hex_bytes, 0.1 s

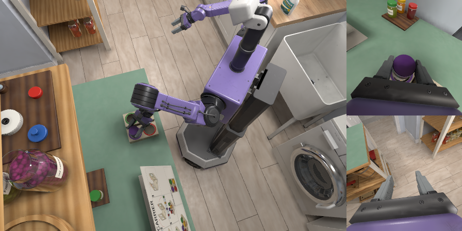R 34 1129 1090, -79 62 -2, -2 0 100, 60. L -191 1158 369, -56 59 -58, -72 0 69, 56. Base. Camera 2039, 3 93 37, 100 -3 0

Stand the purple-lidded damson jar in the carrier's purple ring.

8008008008008008005D57A17FE8468008008007FB800800800
